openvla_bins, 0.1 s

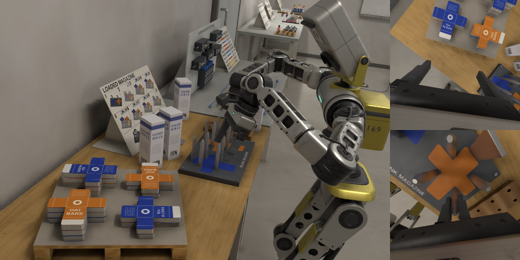R 162 -14 1739, -9 91 41, -68 -35 64, 15. L 82 50 1155, -45 84 30, -17 -41 90, 110. Base. Camera 771, 9 -91 -40

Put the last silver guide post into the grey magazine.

128 128 128 128 128 128 63 128 128 128 128 128 128 255 128 128 128
